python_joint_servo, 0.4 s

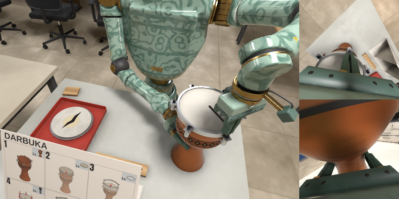R joints 28 -7 -57 75 -24 -12 -138, 486 222 129, 63 77 -11, 77 -63 0, 82. L joints 125 39 -115 83 139 -102 108, 568 267 335, 5 4 -100, 61 -79 0, 4. Torso joints 296. Base. Camera 895 109 732, -68 -12 -72, -23 97 5
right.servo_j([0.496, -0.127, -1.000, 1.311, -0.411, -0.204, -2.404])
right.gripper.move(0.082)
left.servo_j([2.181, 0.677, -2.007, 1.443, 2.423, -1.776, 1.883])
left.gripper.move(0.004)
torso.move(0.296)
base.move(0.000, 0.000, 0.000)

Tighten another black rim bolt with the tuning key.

right.servo_j([0.496, -0.127, -1.001, 1.316, -0.411, -0.206, -2.404])
right.gripper.move(0.072)
left.servo_j([2.101, 0.700, -1.886, 1.382, 2.472, -1.900, 1.269])
left.gripper.move(0.001)
torso.move(0.295)
